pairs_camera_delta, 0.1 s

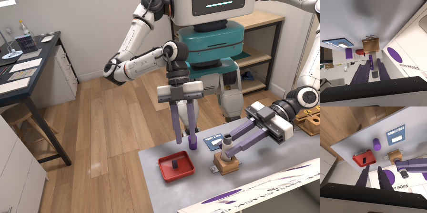R 77 98 594, 13 99 7, 93 -10 -35, 32. L 190 121 570, -83 55 1, 33 52 -79, 27. Base. Camera 540, -14 -80 -59

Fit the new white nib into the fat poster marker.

R: position x=+21 y=-14 z=+7 rotation rx=+9.3 ry=+11.9 rz=+4.5 | L: position x=+0 y=+0 z=+0 grip=-27 | base forward=+0 left=+0 turn_left=+0.0
